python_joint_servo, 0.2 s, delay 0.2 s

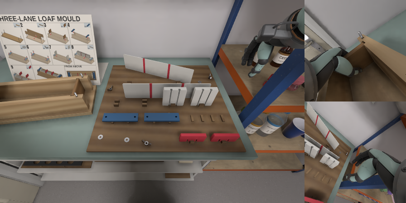R joints 101 89 -63 126 114 -104 104, 466 -254 251, 1 0 -100, 98 -18 1, 36, tips 12 15 104, 18 64 105, 3 64 105. L joints 58 87 -64 68 77 -85 137, 504 693 40, 19 15 -97, 15 -98 -12, 7, tips 13 -30 104, 17 -49 106, 3 -50 105. Torso joints 210. Base. Head 0 40. Camera 164 1 467, 65 0 -76, 0 -100 0
right.servo_j([1.763, 1.559, -1.094, 2.200, 1.988, -1.814, 1.821])
right.gripper.move(0.036)
right.move_thumb(0.012, 0.015, 0.104)
right.move_index(0.018, 0.064, 0.105)
right.move_middle(0.003, 0.064, 0.105)
left.servo_j([1.011, 1.511, -1.111, 1.193, 1.338, -1.484, 2.384])
left.gripper.move(0.007)
left.move_thumb(0.013, -0.030, 0.104)
left.move_index(0.017, -0.049, 0.106)
left.move_middle(0.003, -0.050, 0.105)
torso.move(0.210)
base.move(0.000, 0.000, 0.000)
head.move(0.000, 0.699)

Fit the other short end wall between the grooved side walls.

right.servo_j([1.762, 1.558, -1.095, 2.198, 1.987, -1.815, 1.821])
left.servo_j([1.017, 1.509, -1.127, 1.191, 1.338, -1.476, 2.387])
left.gripper.move(0.006)
left.move_thumb(0.013, -0.029, 0.104)
left.move_index(0.017, -0.050, 0.106)
left.move_middle(0.003, -0.051, 0.105)
head.move(-0.001, 0.699)
